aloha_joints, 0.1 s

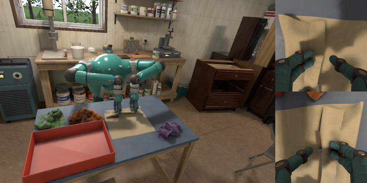R joints 124 53 -80 101 88 -85 -101, 552 -66 41, 21 -1 -98, -98 4 -21, 34, tips 0 -26 146, 12 25 146, -12 25 146. L joints 134 52 -94 98 -85 75 71, 562 55 45, 21 -1 -98, 98 -5 21, 31, tips 0 26 145, 12 -23 146, -12 -23 146. Torso joints 324. Base. Camera 1400 -364 689, -79 40 -46, 40 91 11
[2.346, 0.904, -1.639, 1.702, -1.477, 1.301, 1.242, 0.25, 0.000, 0.026, 0.145, 0.012, -0.023, 0.146, -0.012, -0.023, 0.146, 2.168, 0.921, -1.400, 1.760, 1.528, -1.479, -1.769, 0.27, 0.000, -0.026, 0.146, 0.012, 0.025, 0.146, -0.012, 0.025, 0.146, 0.324, 0.000, 0.000, 0.000]

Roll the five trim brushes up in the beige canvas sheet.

[2.352, 0.898, -1.663, 1.699, -1.478, 1.282, 1.242, 0.28, 0.000, 0.026, 0.146, 0.012, -0.025, 0.147, -0.012, -0.027, 0.147, 2.181, 0.921, -1.423, 1.752, 1.533, -1.461, -1.774, 0.27, 0.000, -0.026, 0.146, 0.012, 0.025, 0.146, -0.012, 0.024, 0.146, 0.323, 0.000, 0.000, 0.000]
